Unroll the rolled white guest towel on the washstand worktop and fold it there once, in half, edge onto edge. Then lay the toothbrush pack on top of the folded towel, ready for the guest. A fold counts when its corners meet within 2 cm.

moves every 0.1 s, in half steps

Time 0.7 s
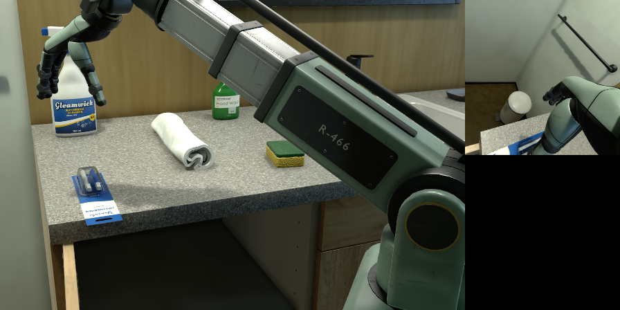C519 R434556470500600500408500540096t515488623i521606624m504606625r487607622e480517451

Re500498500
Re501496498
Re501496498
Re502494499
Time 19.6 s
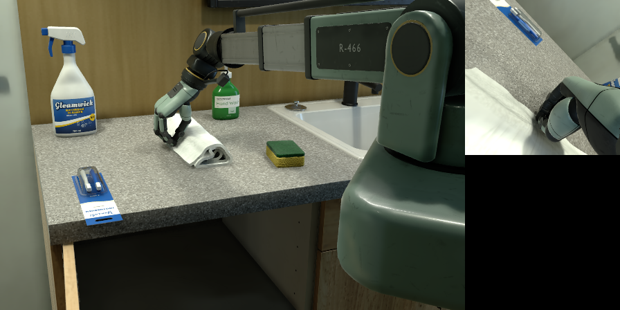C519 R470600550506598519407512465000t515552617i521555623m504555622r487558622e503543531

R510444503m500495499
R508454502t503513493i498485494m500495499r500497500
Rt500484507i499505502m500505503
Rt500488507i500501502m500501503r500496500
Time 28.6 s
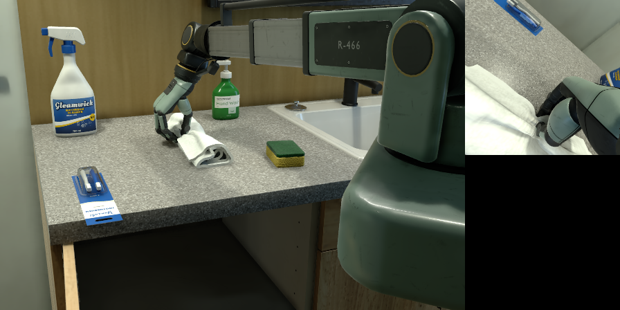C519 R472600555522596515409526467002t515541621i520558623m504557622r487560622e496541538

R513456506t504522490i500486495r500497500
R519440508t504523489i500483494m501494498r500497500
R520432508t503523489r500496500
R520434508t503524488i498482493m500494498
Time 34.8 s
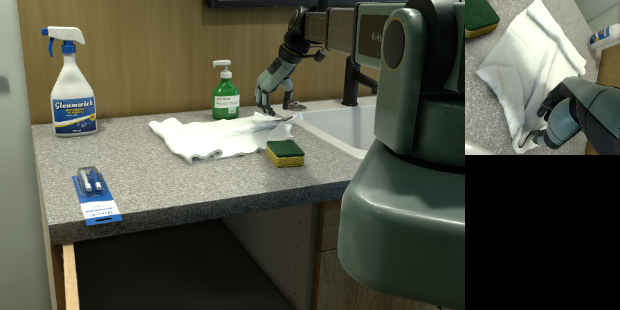C519 R534591591521590539408532476024t515527624i521566625m504566625r487567622e549533556

R384484427488498498500
R376502421488500498500
R376508421488500498500
R376510421488500498500
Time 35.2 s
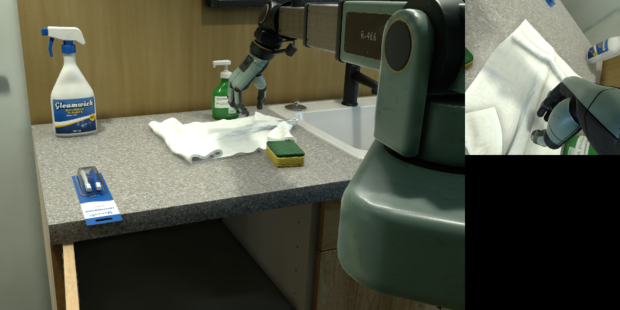C519 R514589578522592533409531473024t515527624i521566625m504566625r487567622e532531548

R381508424488500498500
R395506433490500499500
R416506447492500500500
R449504468
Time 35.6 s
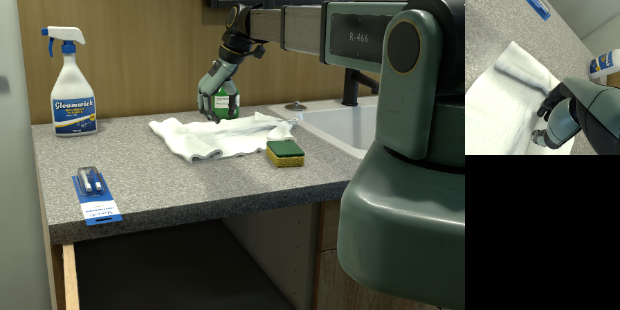C519 R498590568523593528409531471024t515527624i521566625m504566625r487567622e517532540

hold
hold
hold
hold
R491520495r500498500
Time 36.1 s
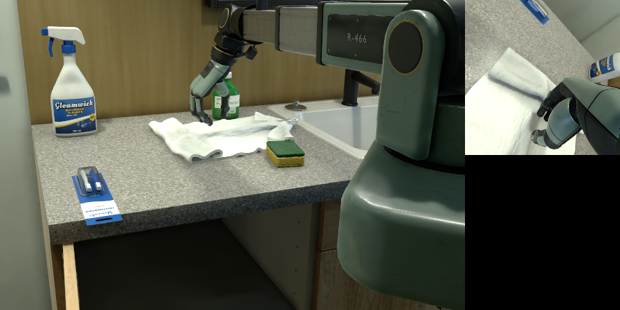C519 R493590565523594526409530471024t515527624i521566625m504566625r487567622e515532539

R480540490t500505499i500497500m500499500
R467556484t500502500i500499500r500499500
R458554481t500503499i500498499
R448538478t500499500i501500500m500499500
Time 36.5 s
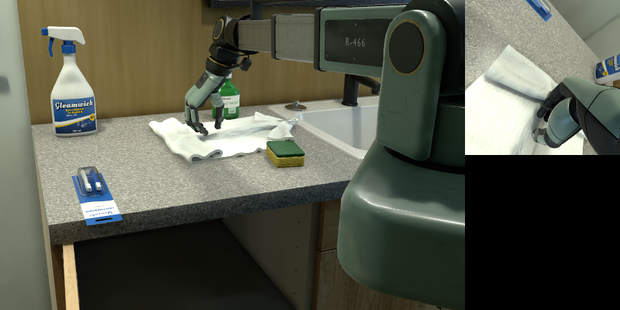C519 R489598563523594526409530471020t515530624i521564625m504565625r487565622e511538538

R440520476
R436506476
R435500474
R436498476i499501500
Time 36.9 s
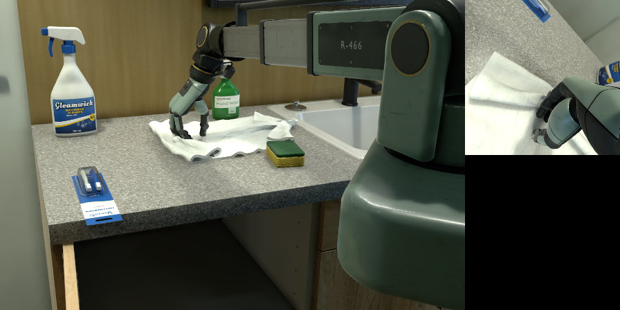C519 R480600559523594526409530471019t515529624i521564625m504564625r487565622e503541535

R440500478499498502500
R459502483496496513500
R481504492491494529500
R501504498488492540500
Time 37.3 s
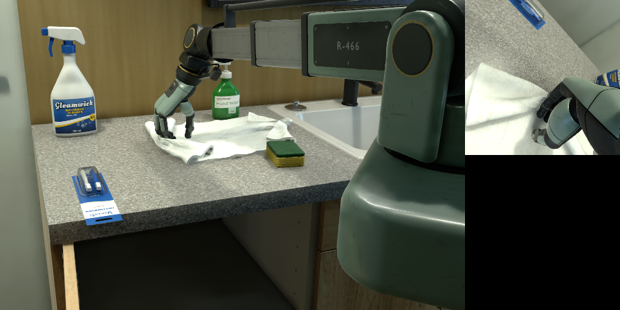C519 R472600556520595526409527470019t515529624i520564625m504564625r487565622e499542533

R508504502486490546500
R510504503486490546500
R510506503486490546500
R510506503484492545500i501501500
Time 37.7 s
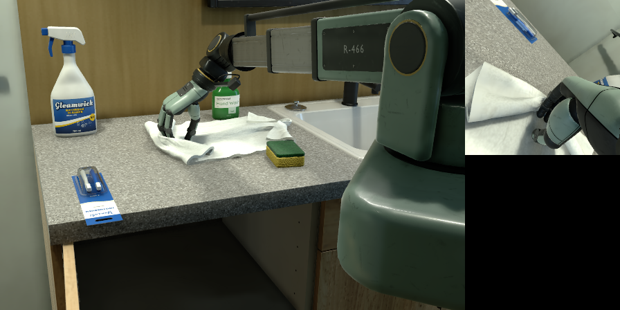C519 R472601556495598519407502464020t515529624i520564625m504564625r487565622e511547538

R510506503485492542500t500497500i501503500m500503500r500502500
R504504501491494529500
R496504499496498513500t500496501r500502500
R492504498500500500500t500493501i500503500m500504500r500504500
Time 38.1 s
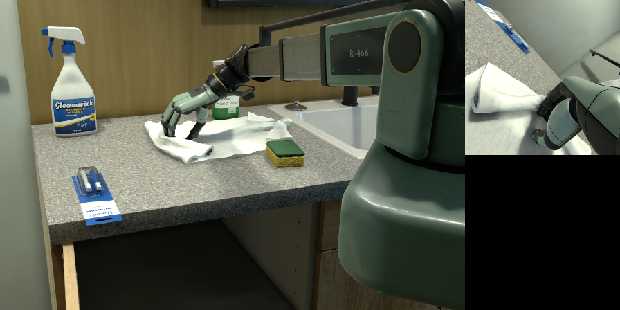C519 R473602555473596511410479460023t515528624i521567625m504567625r487567622e518553541

R488506498502502494500m500502500r500503500
R488506498t501490501i500505500m500505500r500505500
R488506498502500494500t501493501i500502500m500502500r500501500
R488506498501500496500t501489501i500504500m500504500r500504500
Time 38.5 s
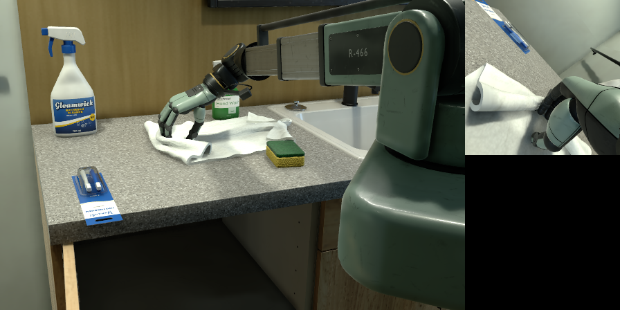C519 R472601555475596513410482461032t515523624i521571625m504571625r487572622e516552540

R489506497501500496500t501491500m500502500r500502500
R489506497501500496500t501488500i500506500m500506500r500505500
R489506497501500496500t501491500i500504500m500503500r500502500
R490506499501502496500t501489500i499506500m500505500r500504500
